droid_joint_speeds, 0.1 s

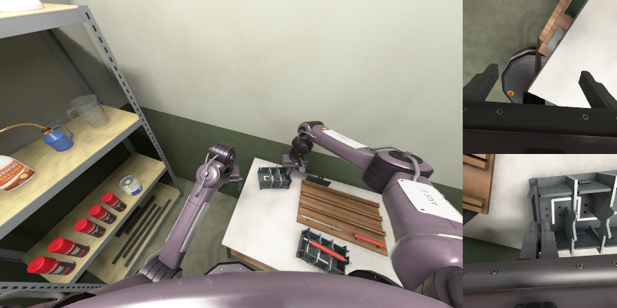R joints 68 38 -87 52 -71 -7 106, 570 -336 776, 0 0 -100, 6 100 0, 3. L joints 12 -8 -29 100 -2 -115 32, 443 1 883, 0 0 -100, 0 -100 0, 110. Torso joints 744. Base. Camera 134 -8 1452, 65 -4 -76, -6 -100 0

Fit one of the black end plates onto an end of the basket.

[-0.04, -0.05, -0.02, -0.11, 0.06, 0.02, -0.06, 1.00, 0.00, 0.00, 0.00, 0.00, 0.00, 0.00, 0.00, 0.00, 0.000, 0.000, 0.000, 0.00]
